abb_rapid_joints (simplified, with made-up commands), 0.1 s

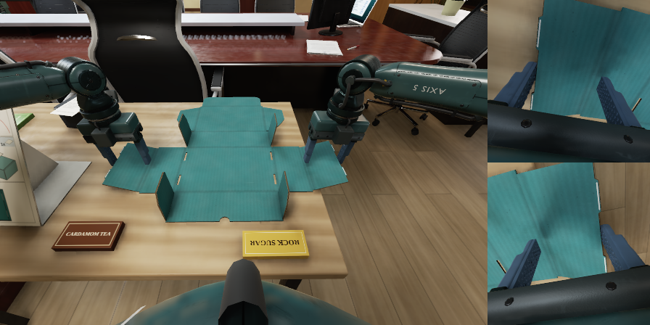R joints 99 42 -103 91 -81 82 -133, 504 -204 34, -1 5 -100, 1 -100 -5, 75. L joints 104 52 -110 91 101 -80 37, 500 287 32, -1 -5 -100, 1 -100 5, 76. Torso joints 265. Base. Head 0 44. Camera 112 0 396, 72 0 -69, 0 -100 0
T_ROB_R: MoveAbsJ [99.1,42.1,-102.6,90.9,-80.9,81.5,-133.2], v10, fine, tool0;
T_ROB_R: g_MoveTo 75.4;
T_ROB_L: MoveAbsJ [103.8,51.8,-109.5,91.0,101.1,-79.8,37.1], v10, fine, tool0;
T_ROB_L: g_MoveTo 75.8;
Set_torso [264.5];
Set_base [0.0,0.0,0.0];
Set_head [-0.1,44.0];

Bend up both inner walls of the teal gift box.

T_ROB_R: MoveAbsJ [100.8,39.7,-102.4,90.5,-80.6,84.1,-131.2], v100, fine, tool0;
T_ROB_R: g_MoveTo 74.9;
T_ROB_L: MoveAbsJ [105.6,49.8,-109.1,91.5,100.9,-82.4,39.6], v100, fine, tool0;
T_ROB_L: g_MoveTo 75.3;
Set_base [-0.1,0.0,0.0];
Set_head [0.0,44.0];
